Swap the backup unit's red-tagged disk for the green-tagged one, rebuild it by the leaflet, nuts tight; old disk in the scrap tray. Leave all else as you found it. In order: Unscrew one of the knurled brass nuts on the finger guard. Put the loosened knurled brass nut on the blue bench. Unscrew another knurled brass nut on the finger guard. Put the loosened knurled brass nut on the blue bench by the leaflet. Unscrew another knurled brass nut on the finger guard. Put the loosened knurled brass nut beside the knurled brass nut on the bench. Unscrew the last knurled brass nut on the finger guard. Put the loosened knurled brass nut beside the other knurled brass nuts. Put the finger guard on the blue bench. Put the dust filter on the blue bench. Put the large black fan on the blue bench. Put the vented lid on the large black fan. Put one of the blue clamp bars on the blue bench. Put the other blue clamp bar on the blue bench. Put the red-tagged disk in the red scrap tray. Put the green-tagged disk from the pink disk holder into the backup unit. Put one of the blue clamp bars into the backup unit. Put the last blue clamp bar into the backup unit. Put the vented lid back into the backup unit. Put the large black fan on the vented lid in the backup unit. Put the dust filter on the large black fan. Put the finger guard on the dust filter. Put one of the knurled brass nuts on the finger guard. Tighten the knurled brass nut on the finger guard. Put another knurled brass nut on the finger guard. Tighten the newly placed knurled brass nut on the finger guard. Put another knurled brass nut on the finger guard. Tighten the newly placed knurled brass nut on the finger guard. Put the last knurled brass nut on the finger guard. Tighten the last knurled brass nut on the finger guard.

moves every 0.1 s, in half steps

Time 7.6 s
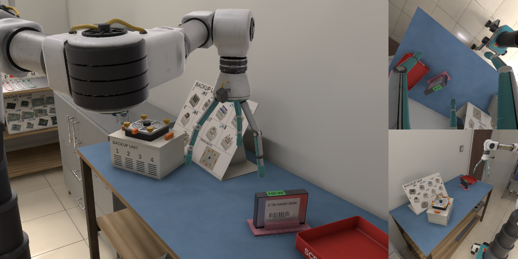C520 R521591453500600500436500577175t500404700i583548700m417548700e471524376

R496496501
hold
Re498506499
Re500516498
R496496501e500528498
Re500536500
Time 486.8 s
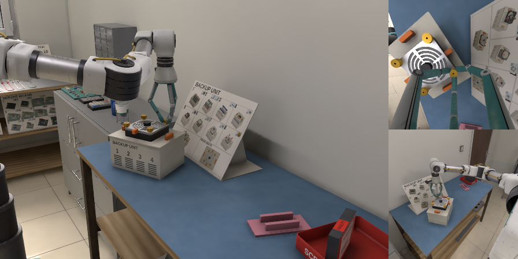C520 R475615591500600500599500486016t500486699i514505699m489510699e451556504

R498498500500588500500t500506498i487501497m506489496
R496498501500586500500i487502497
R497498503500570500500i489501497m504488497
R497496503500552500500i488499497m504486497
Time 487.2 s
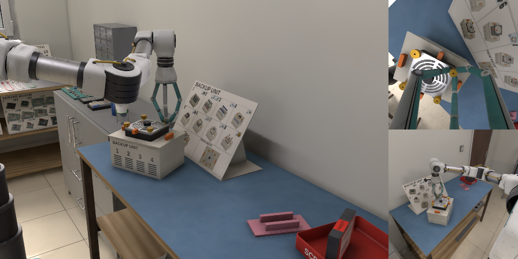C520 R475615591500600500585500448016t500485699i513507699m490511699e451558504

R497496503500538500500t500509497i487498496m504485496
R497496503500532500500
R496498501500490500500m505484496
Ri489500497
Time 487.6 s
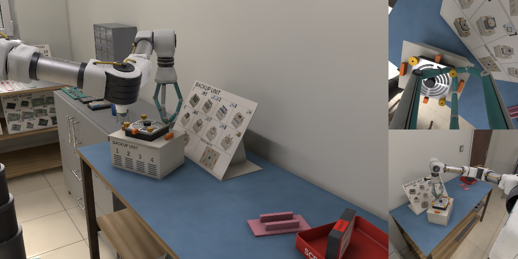C520 R476615592500600500578500437016t500485699i511506699m489511699e450559505

hold
hold
hold
Rt500505499i495499499m503492498
Rt500501500i500499500m501500500
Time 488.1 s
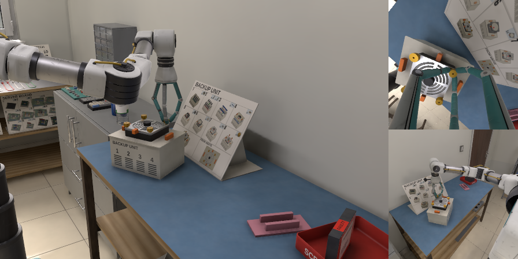C520 R475615592500600500581500442017t500485699i511507699m489511699e450559504

Rt500499500i501500500m499500500
R496496499t500498500i501501500m498500500
R496484499t500498500i501502500m497500500
R496468499500502500500t500497500i501502500m497500500
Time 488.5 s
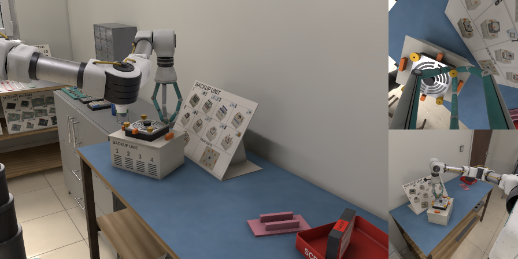C520 R475615591499600500581500442022t500483699i514508700m487512699e450559504

R493448496500504498500t500492500i508505499m492502500e508458492
R485436491500506498500t500487500i512507500m488504500e510440483
R470430481500508500500t500484500i515508500m485506500e510426468
R452430467500508500500t500483500i515508500m485507500e506438459
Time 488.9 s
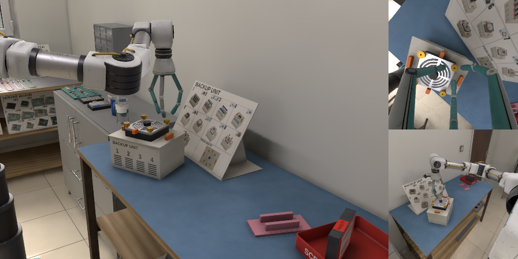C520 R473606590500600500580500440049t500468700i526516700m474517700e452551502

R434428453500508500500t500484500i515508500m485507500e502448444
R419426442500510500500t500486500i513507500m486507500e498440430
R414428440500510502500t500492500e496440429
R419434442499510502500m496502500e493438434
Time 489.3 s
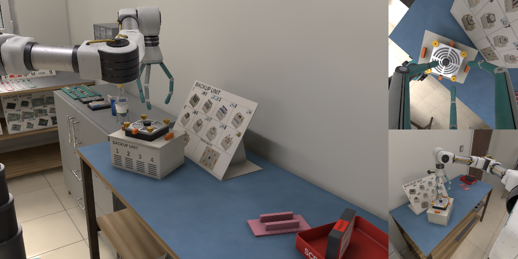C520 R462595582501600501576500436088t500449700i543525700m456525700e452541492

R432446452499508502500
R445456463499506502500e494456460
R460468473
R473476482
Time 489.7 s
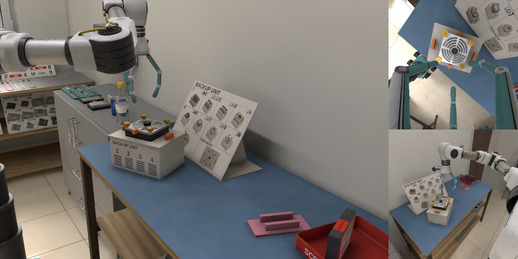C520 R453587575500600500574500433089t500449700i544525699m456526700e451533485

hold
R491494496498502500500
hold
hold
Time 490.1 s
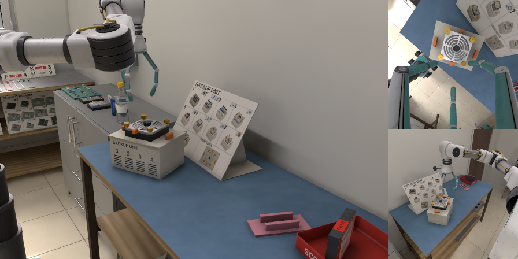C520 R451586573500600500573500432089t500449700i544525699m456526700e450532484

R496498501500500500500
hold
hold
hold
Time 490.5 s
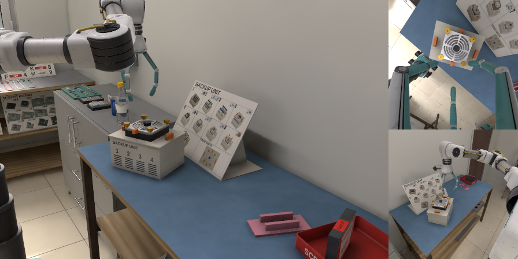C520 R451586573500600500573500432089t500449700i544525699m456526700e450532484

hold
hold
hold
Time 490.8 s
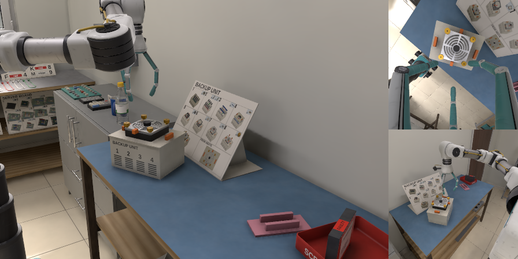C520 R451586573500600500573500432089t500449700i544525699m456526700e450532484

hold
R496496501
done
